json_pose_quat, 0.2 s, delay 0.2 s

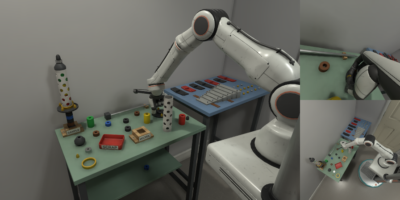R 775 117 731, 5 -2 -100, 87 -48 5, 0, tips 23 52 155, 26 80 157, 9 64 88, -15 61 79, -31 59 72. Base. Camera -230 553 1330, 84 -34 -42, -38 -93 0
{"arm": {"position": [0.775, 0.117, 0.731], "rotation": [0.020, 0.861, 0.509, 0.017], "gripper": 0.000, "thumb": [0.023, 0.052, 0.155], "index": [0.026, 0.080, 0.157], "middle": [0.009, 0.064, 0.088], "ring": [-0.015, 0.061, 0.079], "little": [-0.031, 0.059, 0.072]}, "base": [0.000, 0.000, 0.000]}

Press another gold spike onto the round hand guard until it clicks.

{"arm": {"position": [0.775, 0.117, 0.733], "rotation": [0.020, 0.861, 0.509, 0.016], "gripper": 0.003, "thumb": [0.023, 0.048, 0.155], "index": [0.026, 0.082, 0.157], "ring": [-0.014, 0.061, 0.078]}}
